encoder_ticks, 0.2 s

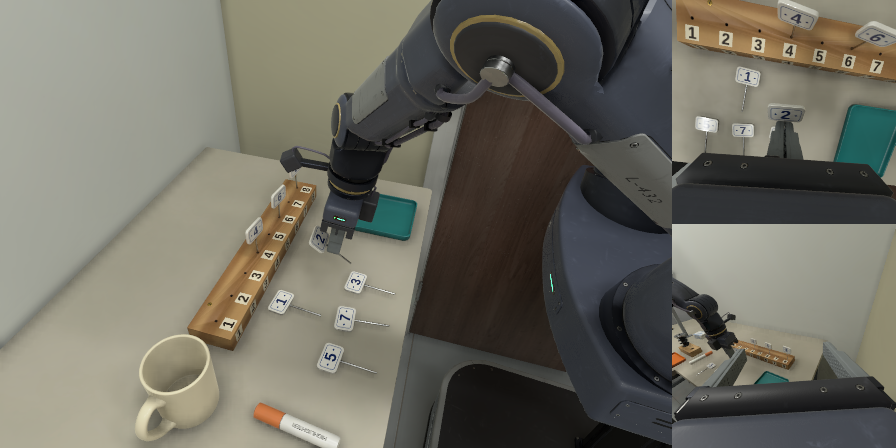R joints 30 13 -18 136 92 70 16, 409 -265 281, 82 55 -15, 55 -83 1, 110. L joints 0 52 22 99 119 -46 69, 500 78 84, 15 0 -99, 13 -99 2, 1. Torso joints 540. Camera 349 544 553, 23 -72 -66, -94 -34 3
2390,2192,1843,3590,3100,2850,2234,110,2053,2641,2300,3171,3406,1529,2829,1,540

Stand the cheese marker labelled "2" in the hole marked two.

2390,2192,1843,3590,3100,2849,2234,110,2038,2599,2233,3218,3278,1622,2918,0,540
